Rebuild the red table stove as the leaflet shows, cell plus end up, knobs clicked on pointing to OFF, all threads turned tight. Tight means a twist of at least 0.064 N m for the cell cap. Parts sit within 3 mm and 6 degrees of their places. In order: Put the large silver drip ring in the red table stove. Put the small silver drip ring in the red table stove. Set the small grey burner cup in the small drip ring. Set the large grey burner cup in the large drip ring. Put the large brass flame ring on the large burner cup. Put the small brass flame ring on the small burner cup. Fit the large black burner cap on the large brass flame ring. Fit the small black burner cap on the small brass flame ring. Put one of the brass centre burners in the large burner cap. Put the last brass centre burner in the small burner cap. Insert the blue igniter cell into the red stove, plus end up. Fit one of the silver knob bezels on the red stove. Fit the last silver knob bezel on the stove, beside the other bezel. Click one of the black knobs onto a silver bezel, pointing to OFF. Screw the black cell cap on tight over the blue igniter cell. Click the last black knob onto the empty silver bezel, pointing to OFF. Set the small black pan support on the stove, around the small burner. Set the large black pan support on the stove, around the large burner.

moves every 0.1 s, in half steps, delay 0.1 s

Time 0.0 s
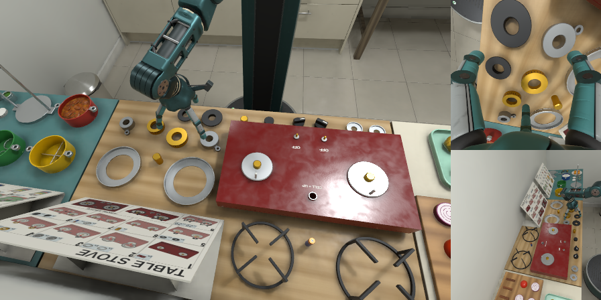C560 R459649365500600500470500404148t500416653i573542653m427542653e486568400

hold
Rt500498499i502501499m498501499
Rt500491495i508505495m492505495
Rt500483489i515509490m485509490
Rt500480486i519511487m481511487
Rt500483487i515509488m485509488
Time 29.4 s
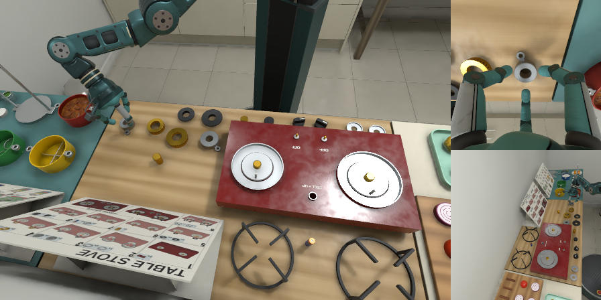C560 R403653373500600500422500563054t500464653i530518652m469518653e451589409

R500510500
R500524500t500501500i499500500m501500500
R500530500t500505500i496497500m506497500
R500530500m509495500
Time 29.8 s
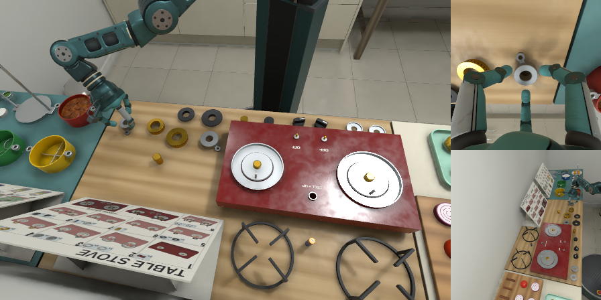C560 R403658373500600500422500563052t500465653i530517652m470517652e450588408

R500520500t500505500i496497500m504497500
R500510500t500505500i496497500m505497500
Rt500501500i496497500m499500500
Rt500504498i495497498m506497498
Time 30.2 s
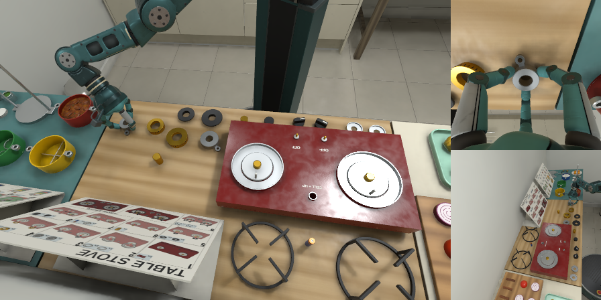C560 R403660373500600500422500563043t500470653i527515653m475515653e449586408

Rt500509497i489494496m512493495
R500500500t500514495i484491493m518489492
Ri484491493
hold
hold
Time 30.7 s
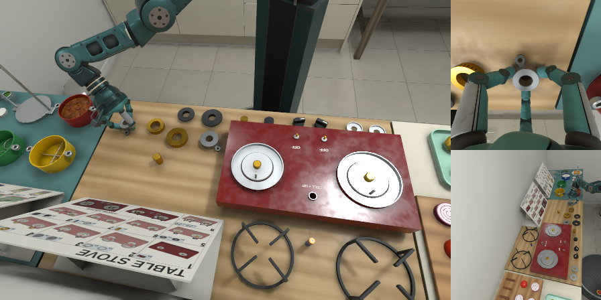C560 R403660373500600500422500563041t500471652i525515652m476514652e449587408

R501486498
R503466497497504503500
R511452491494508507500
R521446485492514508500
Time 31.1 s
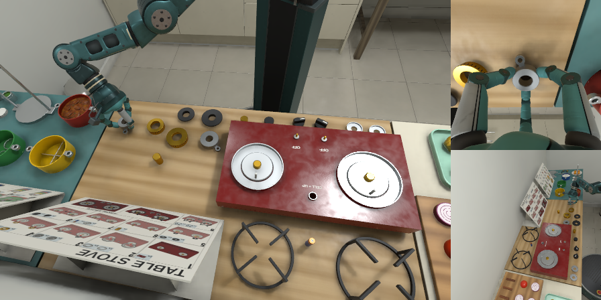C560 R403657373499600499423499563041t500471652i525515652m476514652e451590409

R529444479489518509500
R538442473487520509500
R559436458486520505500
R581436446486520498500
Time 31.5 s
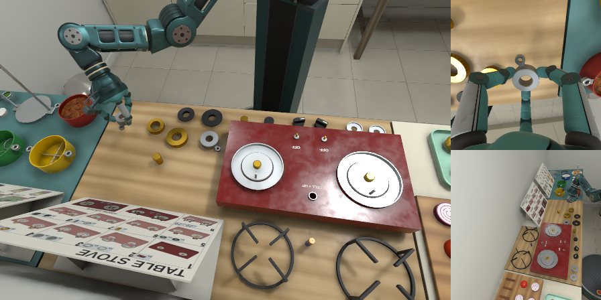C560 R410643367490599491433500574041t500471652i525515652m476514652e463605411

R601446443489516493500
R612462446496512491500
R618480447503508490500
R620494450507506489500
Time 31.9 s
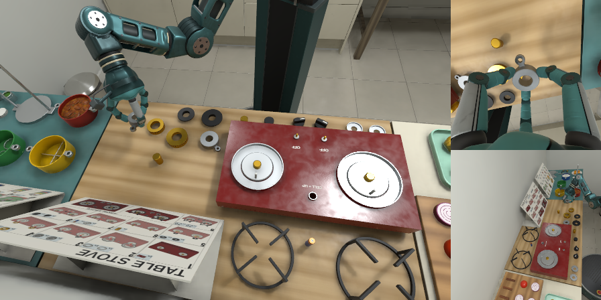C560 R433633355493599487441507581041t500471652i525515652m476514652e475612407

R621502452509504490500
R620506450510504492500
R620506448510504494500
R618504447507502496500
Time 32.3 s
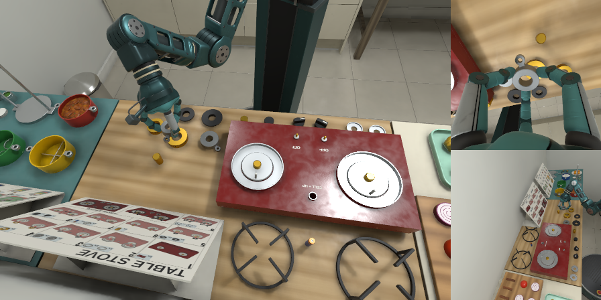C560 R456633346498600493444505583041t500471652i525515652m476514652e485615402

R618502447507502498500
R618502447
R620502448502500499500
R620500450502498499500
